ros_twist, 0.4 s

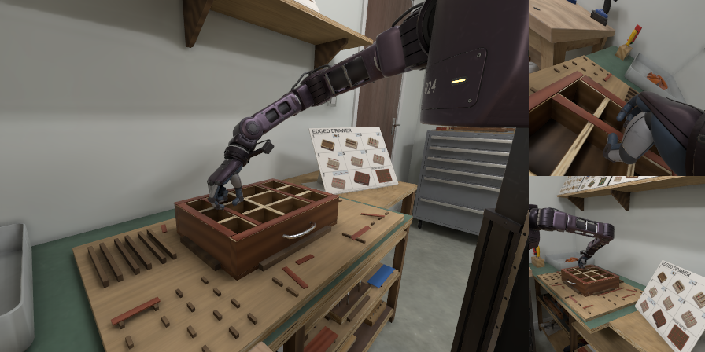R 461 -162 108, -14 11 -98, 64 77 0, 13, tips 14 21 91, 14 57 92, 5 36 62, -8 34 56, -18 33 50. Base. Camera 311 354 322, 12 -96 -25, -99 -13 0

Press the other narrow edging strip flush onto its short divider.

twist: {linear: {x: 0.003, y: -0.006, z: -0.030}, angular: {x: 0.00, y: 0.00, z: 0.00}}
gripper: {position: 0.014}
thumb: {thumb_x: 0.000, thumb_y: 0.000, thumb_z: 0.000}
index: {index_x: 0.000, index_y: 0.000, index_z: 0.000}
middle: {middle_x: 0.000, middle_y: 0.000, middle_z: 0.000}
ring: {ring_x: 0.000, ring_y: 0.000, ring_z: 0.000}
little: {little_x: 0.000, little_y: 0.000, little_z: 0.000}
cmd_vel: {linear: {x: 0.000, y: 0.000}, angular: {z: 0.000}}
